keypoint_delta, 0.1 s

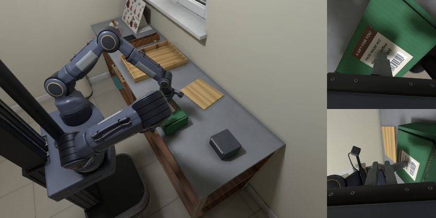R -42 728 611, 70 37 61, -32 93 -19, 13. L -26 833 704, 0 100 0, -51 1 -86, 0. Base. Camera 936, -4 77 64, 100 6 0

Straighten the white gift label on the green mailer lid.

R501501500 L499499500499501500499501500 B500500500
